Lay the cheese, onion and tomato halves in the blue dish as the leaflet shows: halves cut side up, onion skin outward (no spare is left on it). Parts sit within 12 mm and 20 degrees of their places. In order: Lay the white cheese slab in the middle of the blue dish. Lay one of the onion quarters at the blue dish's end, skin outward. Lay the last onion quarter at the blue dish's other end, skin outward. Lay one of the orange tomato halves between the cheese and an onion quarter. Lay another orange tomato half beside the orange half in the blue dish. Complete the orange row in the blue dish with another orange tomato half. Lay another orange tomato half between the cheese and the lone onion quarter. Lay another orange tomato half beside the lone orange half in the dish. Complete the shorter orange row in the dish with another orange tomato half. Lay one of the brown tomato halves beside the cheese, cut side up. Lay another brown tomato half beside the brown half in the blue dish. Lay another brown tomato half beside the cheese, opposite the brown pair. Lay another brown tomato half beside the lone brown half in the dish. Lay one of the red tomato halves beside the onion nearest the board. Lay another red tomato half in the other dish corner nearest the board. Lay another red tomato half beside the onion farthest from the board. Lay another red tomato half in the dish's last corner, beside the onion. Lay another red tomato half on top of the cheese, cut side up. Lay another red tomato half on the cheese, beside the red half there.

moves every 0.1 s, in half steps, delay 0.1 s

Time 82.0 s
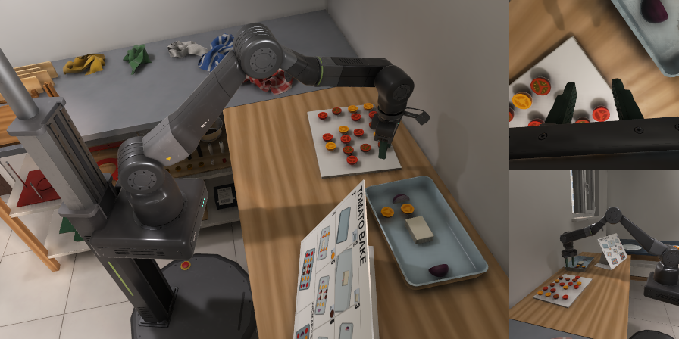C545 R571714469500600500452500412044e486617461

R510504599502518500500
R511510594502518500500
R512516588500514500500
R507522575500508500500
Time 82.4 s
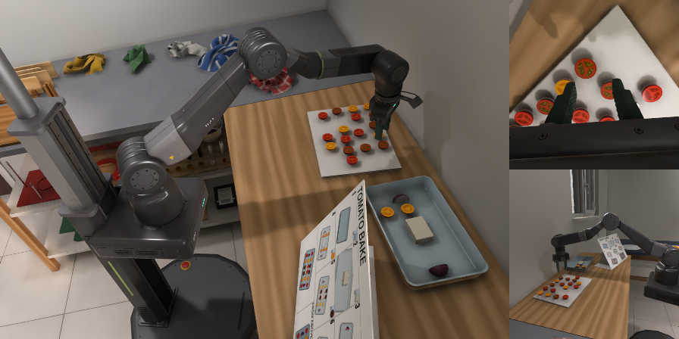C545 R574716491500600500441500419044e488625472

R504528559502504498500
R504532537502502498500
R500532518
R499520506
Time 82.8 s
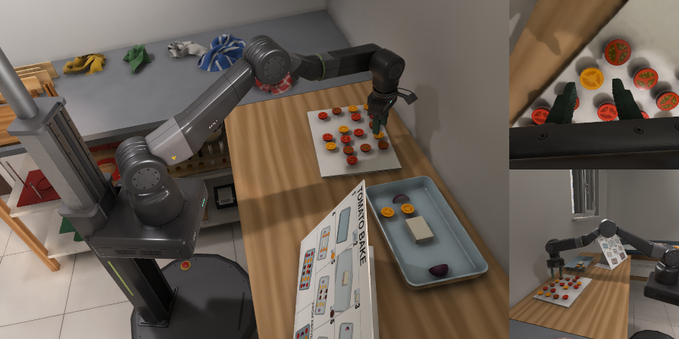C545 R576723502500600500438500421044e490635480

hold
hold
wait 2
R498496496
hold
